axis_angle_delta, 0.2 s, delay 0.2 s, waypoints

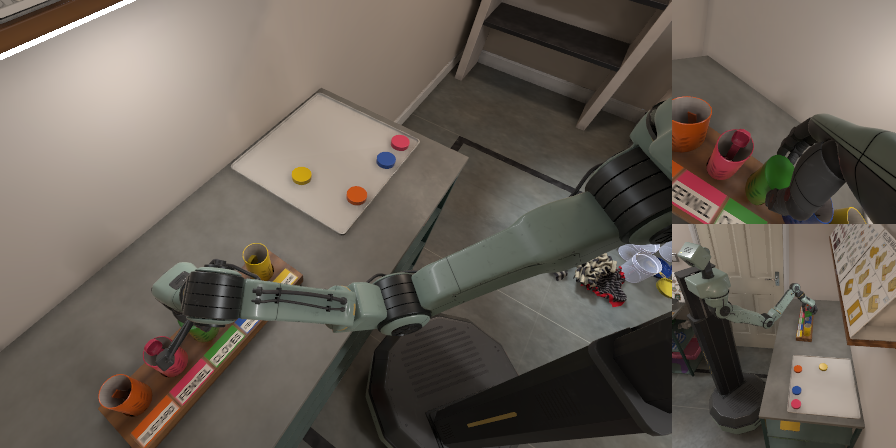R 234 693 133, -1 0 -100, 82 57 -1, 51, tips 20 20 149, 31 91 150, 8 90 149, -14 52 68. Base. Camera -76 526 822, 52 -20 -83, -31 -95 4

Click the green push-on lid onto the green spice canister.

position: 0.0 0.0 0.0; rotation: -0.32 0.86 -0.40 0.1; gripper: 3.8; thumb: 0.4 4.5 -1.4; index: -0.3 -2.2 -0.5; middle: 0.0 -2.2 -0.7; ring: 0.0 -0.1 0.0
base: 0.0 0.0 0.0
